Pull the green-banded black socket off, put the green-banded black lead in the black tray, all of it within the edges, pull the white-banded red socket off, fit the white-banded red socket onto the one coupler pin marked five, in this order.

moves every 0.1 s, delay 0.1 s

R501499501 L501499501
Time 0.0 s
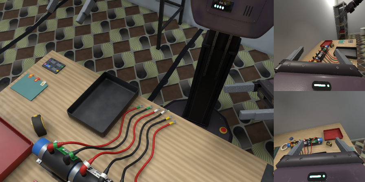C552 R450613402453550427420510559110e490606521 L558628338400507499502539592110e693631377

hold
R499499499
R496499496500501500500
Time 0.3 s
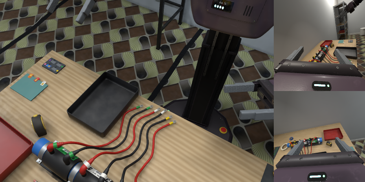C552 R449613401453550427420510559110e489606520 L558628338400507499502539592110e693631377

R493500493500502499500
R491500490500502499500
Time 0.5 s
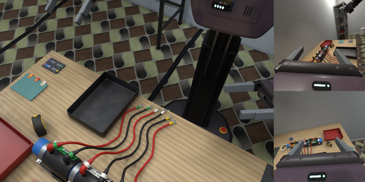C552 R448613400452550428421511560110e487605519 L558628338400507499502539592110e693631377

R489500487500502499500
R487501483501503499500
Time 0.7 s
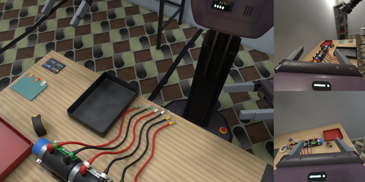C552 R445613397452551429421511561110e483603516 L558628338400507499502539592110e693631377

R486504479501504498500
R485507475501504498500
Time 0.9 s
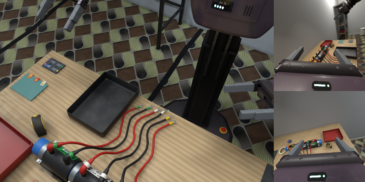C552 R442614392451552430423512563110e478601511 L558628338400507499502539592110e693631377

R485509472501504498500
R486512469501505498500
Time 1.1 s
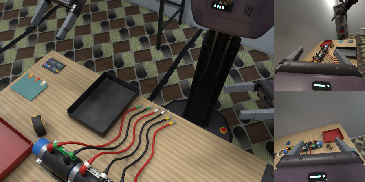C552 R437617384449554433426513566110e472599504 L558628338400507499502539592110e693631377

R488516467502505498500
R491521464503505498500
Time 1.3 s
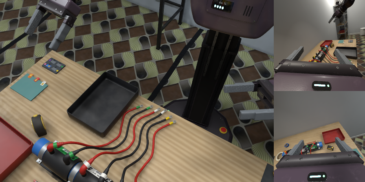C552 R435620378448556435428513569110e466598495 L558628338400507499502539592110e693631377

R494525462503506498500
R498529462503506498500
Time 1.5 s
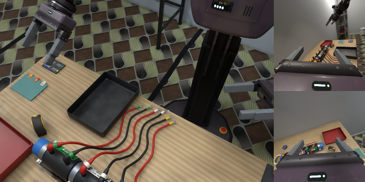C552 R433626369447559439432513572110e461599485 L558628338400507499502539592110e693631378

R502533462503506499500
R506536463503505499500
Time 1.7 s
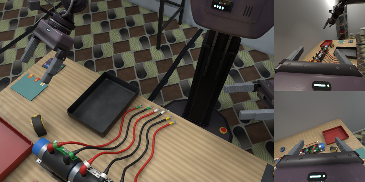C552 R432634361445561443435511575110e458600474 L558628338400507499502539592110e693631378

R511538465504505499500
R514539468504505499500e499517450
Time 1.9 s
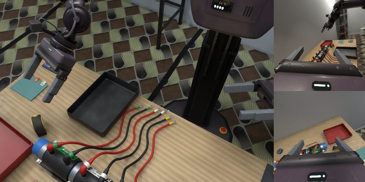C552 R434642352443563447438510578110e457603463 L558628338400507499502539592110e693631378

R518539471504504500500e502519454
R520538475504504500500e506521457
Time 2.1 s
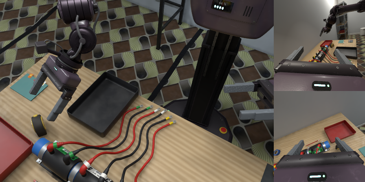C552 R439654344442566452441507581110e457607453 L558628338400507499502539592110e693631378

R521536479503504500500
R521534483503503500500
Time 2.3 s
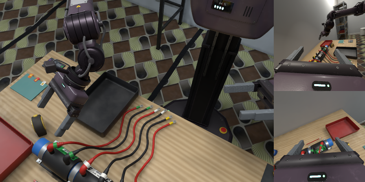C552 R442660340441567455443505582110e459612444 L558628338400507499502539592110e693631378

R521530486503502501500
R520526488503502501500
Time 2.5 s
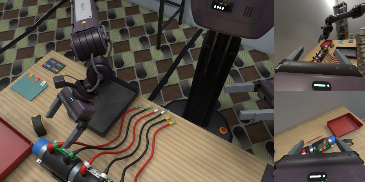C552 R446667337439567458445503583110e461615438 L558628338400507499502539592110e694631378

R517521491e511514480
R514516494501501500500e510513485
